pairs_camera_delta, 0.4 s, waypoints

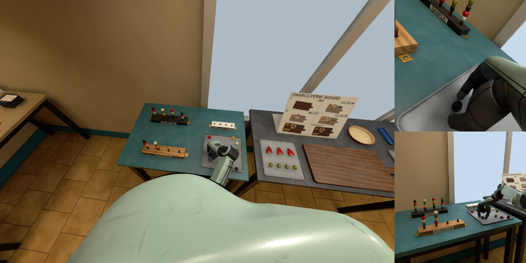R 89 157 983, -14 59 79, -27 -79 54, 17, tips 19 30 148, 21 81 150, 8 52 89, -13 48 80. Base. Camera 927, 0 -56 -83

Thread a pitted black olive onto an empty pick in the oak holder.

position x=+0 y=+1 z=+1 grip=-14 thumb thumb_x=+0 thumb_y=+11 thumb_z=+0 index index_x=+1 index_y=-11 index_z=+0 middle middle_x=+0 middle_y=+0 middle_z=+0 ring ring_x=+0 ring_y=+0 ring_z=+0 | base forward=+0 left=+0 turn_left=+0.0
